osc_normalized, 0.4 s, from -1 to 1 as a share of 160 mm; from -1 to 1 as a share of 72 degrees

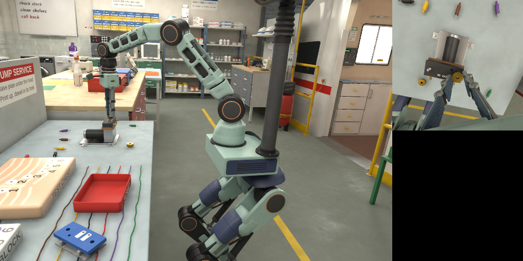R 521 -297 129, 1 -2 -100, 43 -90 2, 29. Base. Camera 397 1008 455, -21 -93 -31, -98 21 5

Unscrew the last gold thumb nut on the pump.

[0.000, 0.002, 0.000, -0.004, 0.009, 0.698, 0.78, 0.000, 0.000, 0.000]
